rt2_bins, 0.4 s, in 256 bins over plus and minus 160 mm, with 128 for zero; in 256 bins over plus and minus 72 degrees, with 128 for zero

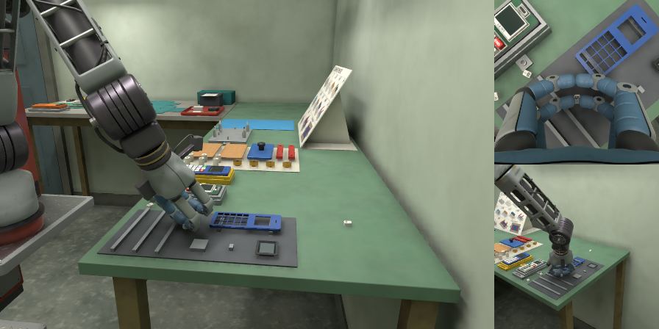R 797 -78 841, 30 37 -88, 78 -62 0, 0, tips 18 -8 130, 18 6 131, -18 11 131, -18 -10 131. Base. Camera 964 -663 1141, -11 95 -31, 99 12 0

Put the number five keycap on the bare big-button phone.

0 115 155 155 128 128 149 255 128 128 128 128 128 128 128 128 128 128 128 128 128 128 128
